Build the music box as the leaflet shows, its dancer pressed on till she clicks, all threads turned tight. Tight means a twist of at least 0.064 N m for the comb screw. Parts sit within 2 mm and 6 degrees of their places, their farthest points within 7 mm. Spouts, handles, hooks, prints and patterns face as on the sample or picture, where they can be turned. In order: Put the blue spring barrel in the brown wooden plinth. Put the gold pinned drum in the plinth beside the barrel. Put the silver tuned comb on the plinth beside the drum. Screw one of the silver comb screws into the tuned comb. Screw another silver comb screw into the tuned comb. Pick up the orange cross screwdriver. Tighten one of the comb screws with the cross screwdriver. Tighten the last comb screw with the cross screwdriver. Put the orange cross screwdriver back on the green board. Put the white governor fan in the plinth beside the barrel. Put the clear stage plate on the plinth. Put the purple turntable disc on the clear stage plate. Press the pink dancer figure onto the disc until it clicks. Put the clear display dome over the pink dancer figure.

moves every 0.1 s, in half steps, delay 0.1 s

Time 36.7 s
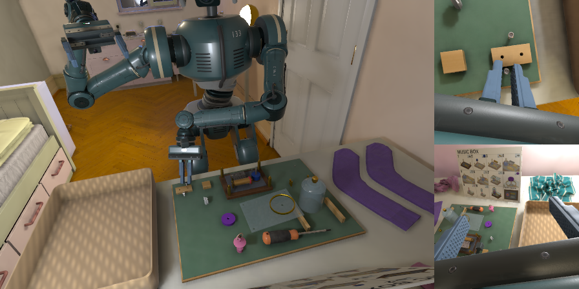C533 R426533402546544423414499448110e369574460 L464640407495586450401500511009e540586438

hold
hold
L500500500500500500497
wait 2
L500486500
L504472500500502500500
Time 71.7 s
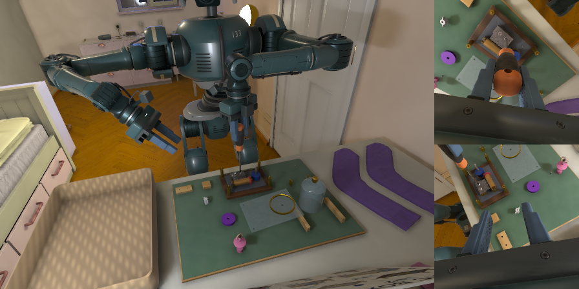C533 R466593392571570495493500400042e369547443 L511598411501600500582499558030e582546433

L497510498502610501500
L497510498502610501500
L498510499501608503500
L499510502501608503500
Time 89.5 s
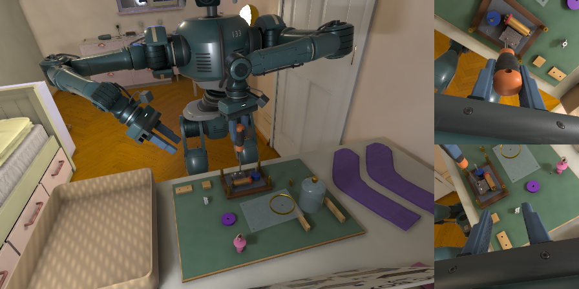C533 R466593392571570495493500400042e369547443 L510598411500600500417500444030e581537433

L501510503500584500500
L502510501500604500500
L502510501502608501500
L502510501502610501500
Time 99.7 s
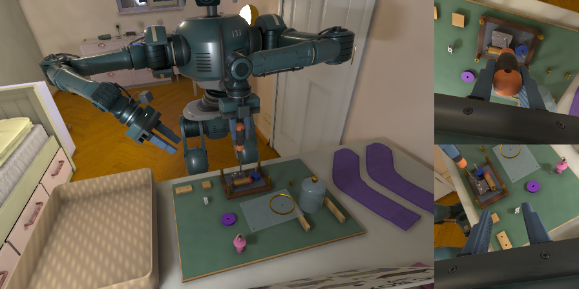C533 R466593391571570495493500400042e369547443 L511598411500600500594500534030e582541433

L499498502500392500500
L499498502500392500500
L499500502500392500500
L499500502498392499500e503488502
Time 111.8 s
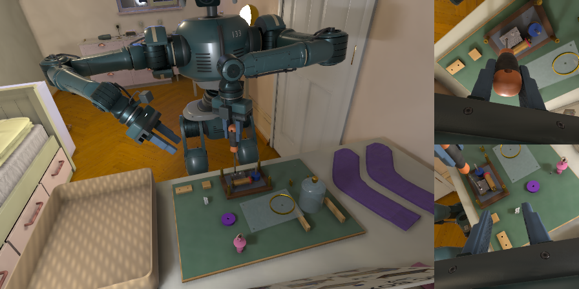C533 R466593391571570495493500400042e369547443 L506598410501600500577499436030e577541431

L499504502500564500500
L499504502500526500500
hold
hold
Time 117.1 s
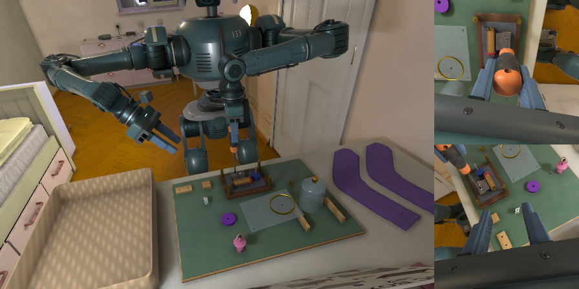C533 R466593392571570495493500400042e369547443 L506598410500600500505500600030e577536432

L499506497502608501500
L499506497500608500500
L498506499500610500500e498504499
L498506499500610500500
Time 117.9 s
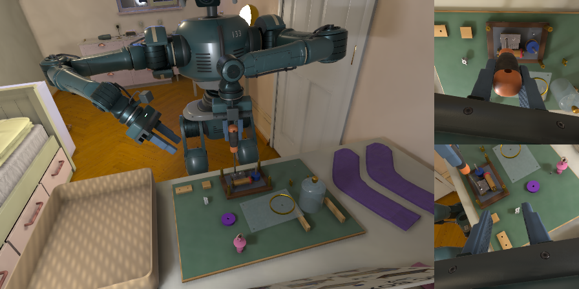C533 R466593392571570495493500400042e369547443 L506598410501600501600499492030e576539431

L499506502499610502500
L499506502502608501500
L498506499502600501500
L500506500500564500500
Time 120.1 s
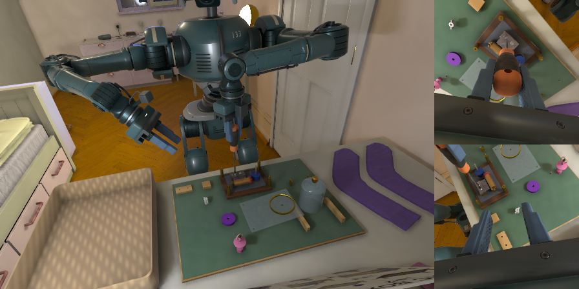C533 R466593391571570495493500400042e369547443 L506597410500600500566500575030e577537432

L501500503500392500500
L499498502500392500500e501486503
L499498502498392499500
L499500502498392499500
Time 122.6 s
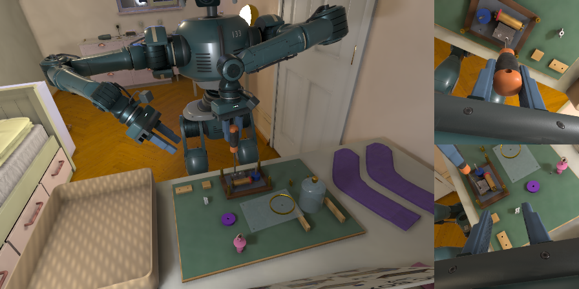C533 R466593392571570495493500400042e369547443 L505598411500600499407500463030e574527433

L503506499502608501500
L503506499502608501500
L503506499502608501500
L503506499502610501500
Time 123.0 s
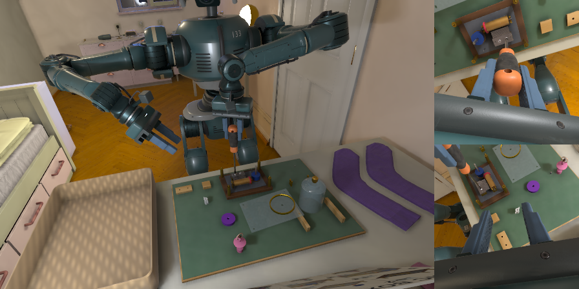C533 R466593392571570495493500400042e369547443 L506598411500600500408500540030e576531432

L503506499502610501500
L501506498502608501500
L501506498500608500500
L501506498500608500500
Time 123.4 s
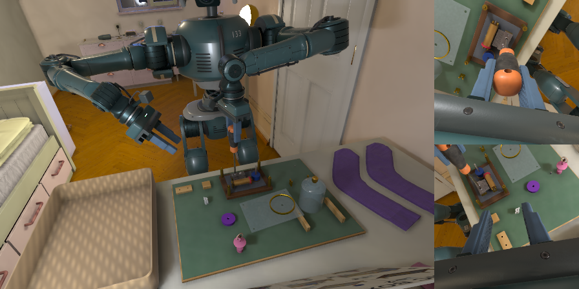C533 R466593392571570495493500400042e369547443 L506599410500600500465500594030e577534432

L501506498502608501500e503508499
L499506497502608501500
L498506499500610500500
L498506499500610500500
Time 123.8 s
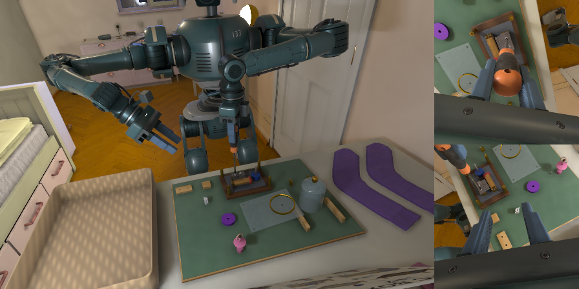C533 R466593392571570495493500400042e369547443 L506599410500600500542500591030e577535432

L498506499502608501500
L498506499502608501500
L498506499502608501500
L498506499502610501500
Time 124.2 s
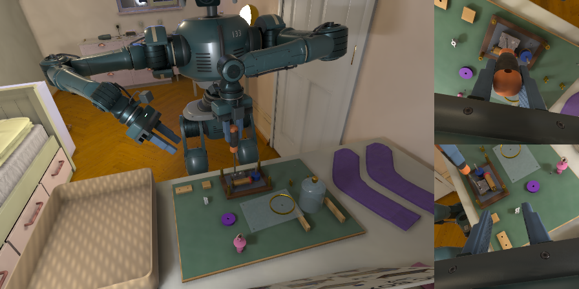C533 R466593392571570495493500400042e369547443 L506599410501600500595499532030e576538431

L498506499502610501500
L497504501502608501500
L499504502502608501500
L499504502501608503500
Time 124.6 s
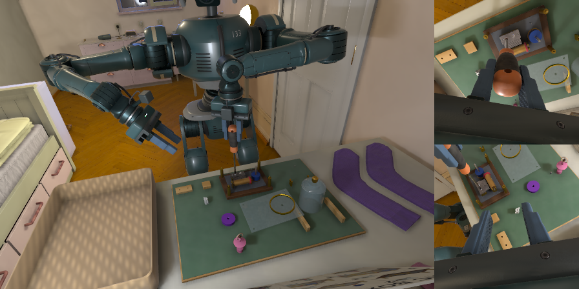C533 R466593391571570495493500400042e369547443 L505599410501600500589499455030e576539431

L499504502502602501500
L499504502500564500500
L499504502500524500500
L500504500
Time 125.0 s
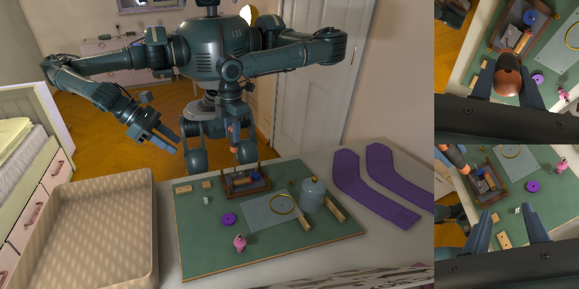C533 R466593391571570495493500400042e369547443 L505599410501600499550499413030e576541431

hold
hold
L500498500
L500494500501494503500e503490502
L500492500499456502500
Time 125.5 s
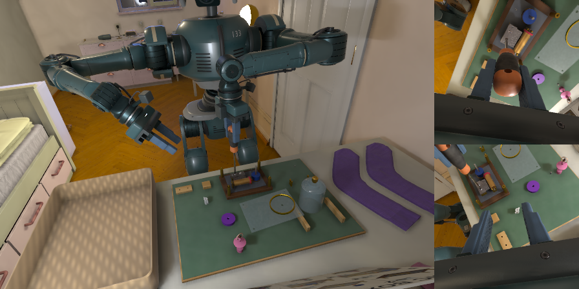C533 R466593391571570495493500400042e369547443 L505598410501600500550499413030e576541431

L501496498500416500500
L501500498500396500500
L503500499500392500500
L503500499500392500500
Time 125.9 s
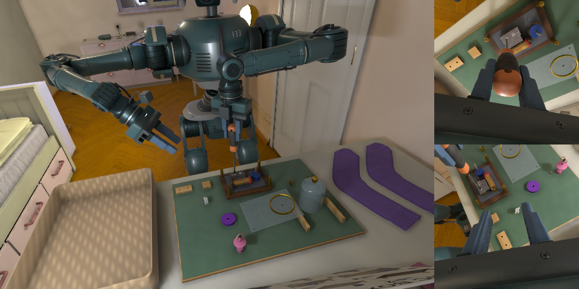C533 R466593391571570495493500400042e369547443 L505598410500600500591500458030e576539431

L503500499500394500500e499486502
L503500499500394500500
L502498501498392499500
L502498501500392500500
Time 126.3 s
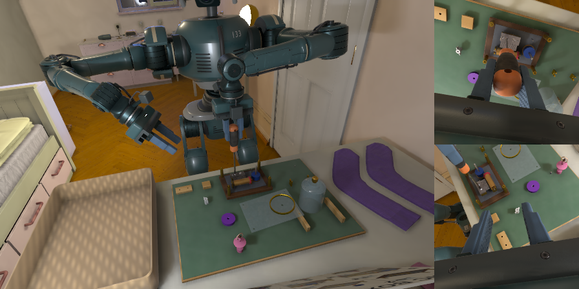C533 R466593391571570495493500400042e369548443 L506598410500600501594500535030e577537431

L502500501500392500500
L502500501500392500500
L501500503498392499500
L501500503498392499500
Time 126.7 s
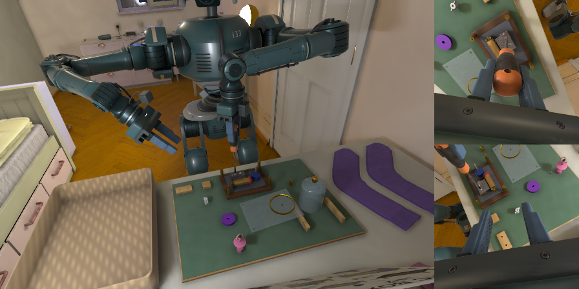C533 R466593391571570495493500400042e369547443 L506598410500600501539499592030e577535432

L499500502500394500500e499486502
L499500502500394500500
L499498502498392499500
L501500503498392499500
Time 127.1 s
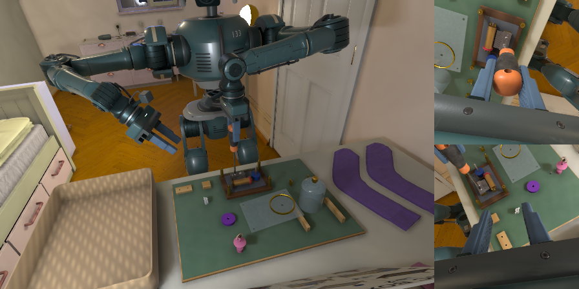C533 R466593391571570495493500400042e369547443 L506598410500600501462499592030e577533432

L499500502500392500500
L498500499499392502500e498482503
L498498499498392499500
L499498502500392500500
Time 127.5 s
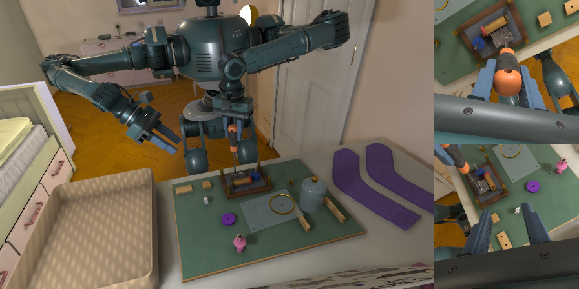C533 R466593391571570495493500400042e369547443 L506598411499600500407499536030e576530433

L497500501500392500500
L498500499500392500500
L498500499498400499500
L500500500498438499500e493482503
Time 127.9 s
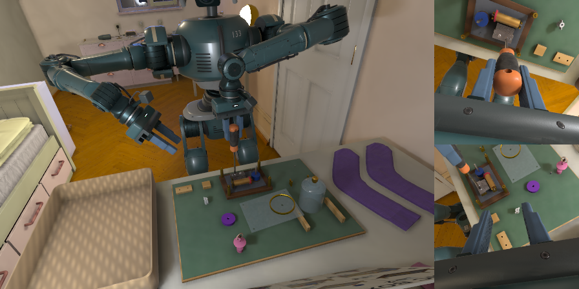C533 R466593391571570495493500400042e369547443 L506598411499600500409499458030e575527433

L500500500500478500500
hold
hold
hold
L499500502
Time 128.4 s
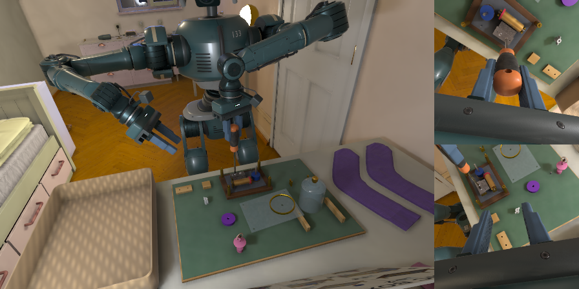C533 R466593391571570495493500400042e369547443 L505598411500600499418500443030e574524433

L499502502
L500504500
L500506500
L500508500500506500500
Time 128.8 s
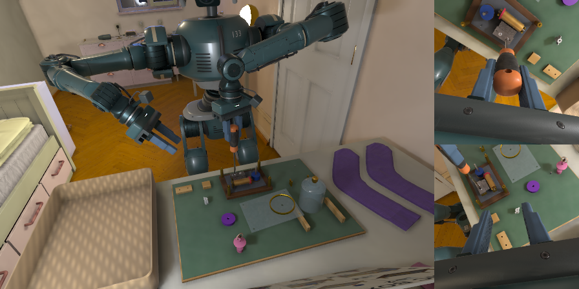C533 R466593391571570495493500400042e369547443 L505598411500600499418500443030e574525433

L502508501500544500500
L502506501502584501500
L502506501502604501500
L502506501502610501500
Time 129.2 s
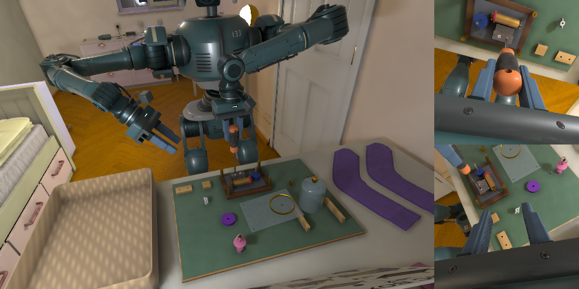C533 R466593392571570495493500400042e369547443 L506599411500600499402500480030e575527433

L502506501502610501500
L502506501502608501500
L503506499502608501500
L503506499502610501500
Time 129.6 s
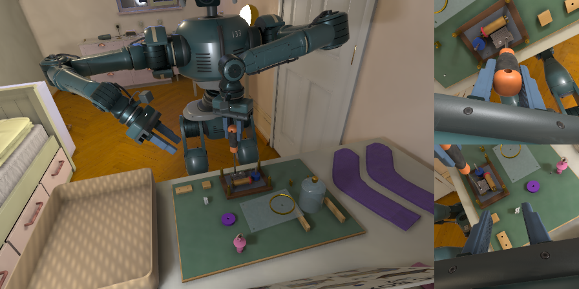C533 R466593392571570495493500400042e369547443 L506599411500600500418500557030e576530432

L501506498502610501500
L501506498502608501500e501510498
L501506498500608500500
L500506500500610500500
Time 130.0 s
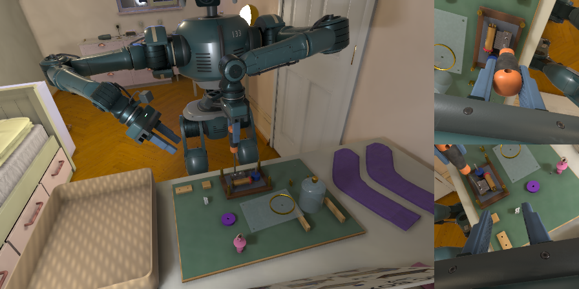C533 R466593391571570495493500400042e369547443 L506599410500600500483500599030e577533432

L498506499500610500500
L499506497502610501500
L499506497502608501500
L498506499502608501500
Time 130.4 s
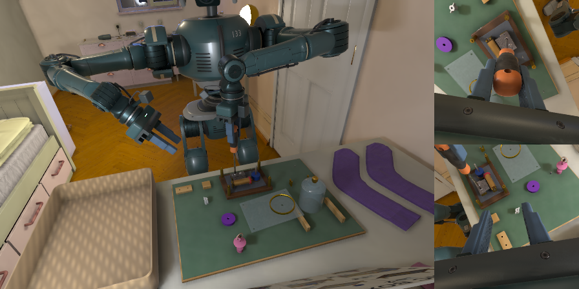C533 R466593392571570495493500400042e369547443 L506599410500600500560500580030e577535432

L498506499500610500500
L497506501500610500500
L497506501500610500500
L497506501502608501500
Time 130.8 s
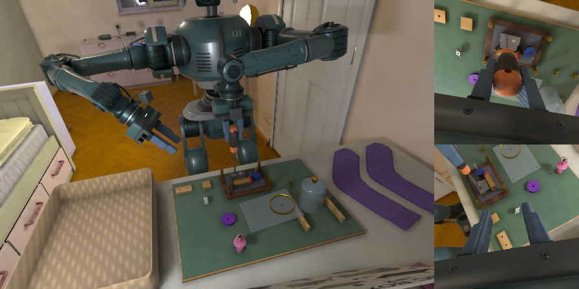C533 R466593392571570495493500400042e369547443 L506599410501600500599499513030e577538431

L497506501502608501500
L497506501502610501500
L497506501502610501500
L499504502502602501500e500502500
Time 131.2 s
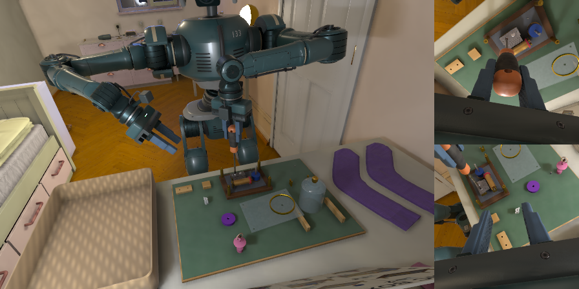C533 R466593392571570495493500400042e369547443 L505599410501600500578499438030e576539431

L499504502502564501500
L499504502499524502500
hold
hold
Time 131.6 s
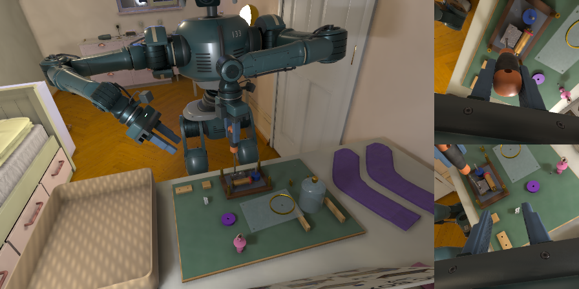C533 R466593392571570495493500400042e369547443 L505599410501600499549499413030e576539431

L500500500
L500494500502494501500
L500494500502456501500
L501496498500416500500
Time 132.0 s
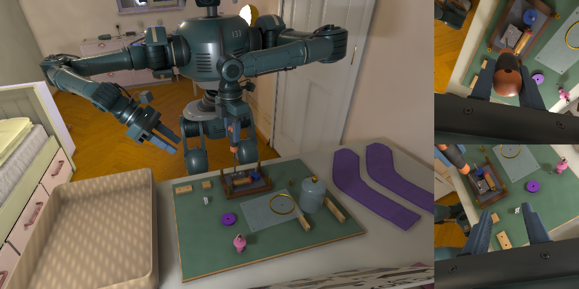C533 R466593391571570495493500400042e369547443 L505598410500600500554500416030e576539431

L501498498498396499500
L501500498500392500500
L503500499500392500500
L503500499500394500500e499484502
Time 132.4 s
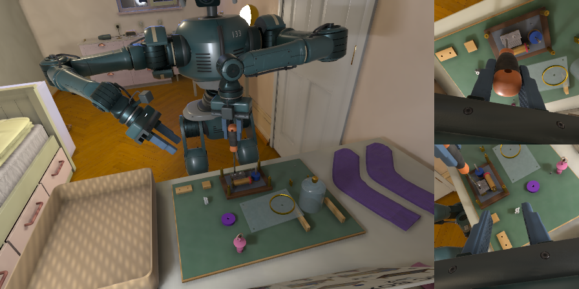C533 R466593391571570495493500400042e369547443 L506598410500600501597500476030e576538431

L502500501498394499500
L502500501498392499500
L502500501500392500500
L502498501499392502500
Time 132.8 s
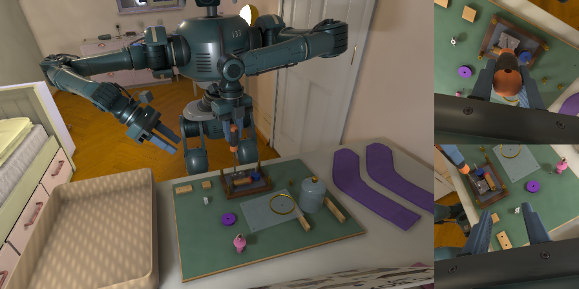C533 R466593391571570495493500400042e369547443 L506598410501600501585499553030e576536431

L502498501498392499500
L502500501498392499500
L501500503500392500500
L501500503500392500500e501484503
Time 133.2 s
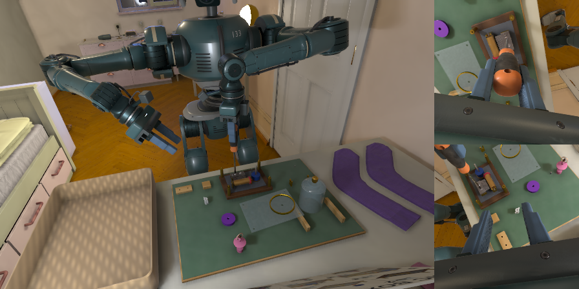C533 R466593391571570495493500400042e369547443 L506598410500600500520500598030e577534432

L499500502500392500500
L499500502498394499500
L499500502498394499500
L499500502500392500500e498482503
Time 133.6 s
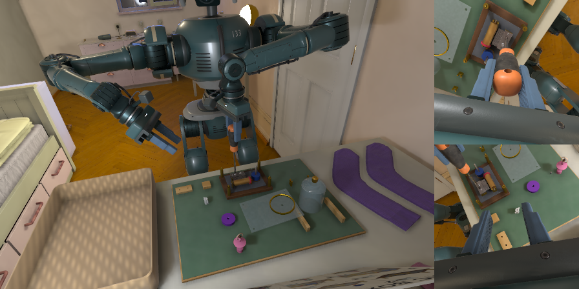C533 R466593391571570495493500400042e369547443 L506598411500600500444500583030e576531432

L499500502500392500500
L497498501498392499500
L498498499498392499500
L498500499499392502500
